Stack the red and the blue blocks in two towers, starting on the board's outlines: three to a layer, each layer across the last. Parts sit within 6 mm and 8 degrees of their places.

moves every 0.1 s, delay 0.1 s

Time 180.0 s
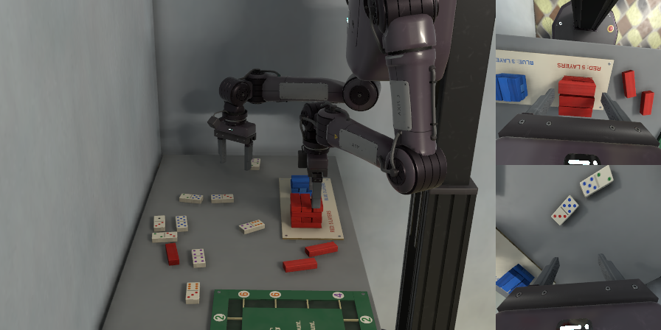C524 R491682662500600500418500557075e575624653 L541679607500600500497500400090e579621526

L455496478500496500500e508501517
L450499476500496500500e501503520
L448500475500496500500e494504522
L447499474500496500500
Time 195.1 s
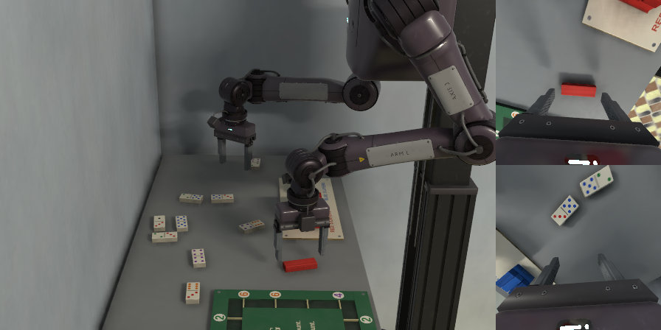C524 R491682662500600500418500557075e575624653 L529691557500600500598500522090e612611540

hold
hold
L501503500
L501507500
L501510500
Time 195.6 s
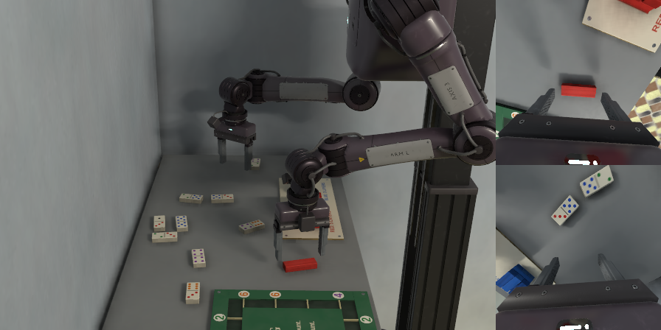C524 R491682662500600500418500557075e575624653 L529692557500600500598500522090e612611541

L501511500500499500500
L501510500
L501508500500500500483
L500505499
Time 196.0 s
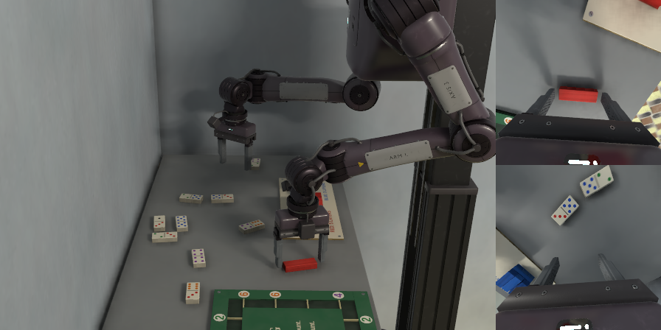C524 R491682662500600500418500557075e575624653 L529696557500600500597500522090e611612545

L500502499500500500460
L501501500500500500460
L501500500500500500460
L501500500500500500490
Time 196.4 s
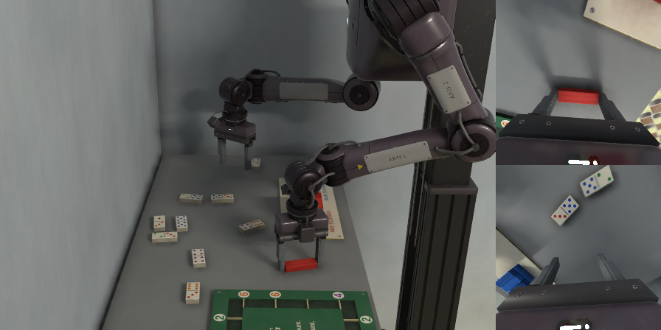C524 R491682662500600500418500557075e575624653 L529698557500600500597500522074e611612545

L501499500500500501490
L501494500500500501490
L501486501
L501473505500501500500
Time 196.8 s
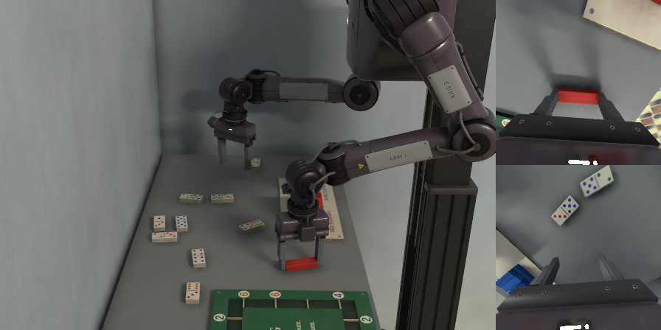C524 R491682662500600500418500557075e575624653 L529696557499600500597501522074e611612545

L502463512500502500500
L503463526500503499500
L505468539501505499500e458508441
L507475547501506499500e446508456
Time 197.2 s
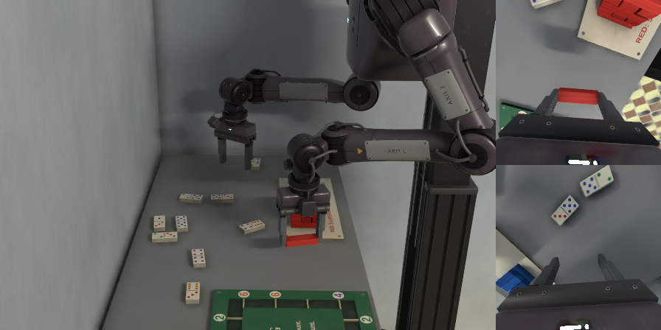C524 R491682662500600500418500557075e575624653 L530681566499600500598501519074e600614519

L508482553500506500500e442511479
L508490556500507500500e448513501
L508496557500507500500
L508499558501507500500
